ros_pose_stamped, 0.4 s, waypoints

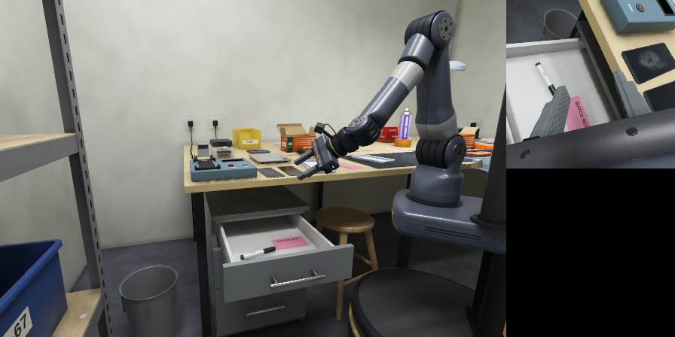R 451 261 320, 82 0 -58, 43 -66 61, 53. Camera 177 1036 505, 49 -84 -22, -87 -50 -1
pose: {position: {x: 0.4512, y: 0.2613, z: 0.3198}, orientation: {x: 0.809, y: 0.365, z: 0.420, w: 0.187}}
gripper: {position: 0.0526}

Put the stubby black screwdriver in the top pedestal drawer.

pose: {position: {x: 0.4970, y: 0.1500, z: 0.4022}, orientation: {x: 0.803, y: 0.329, z: 0.481, w: 0.125}}
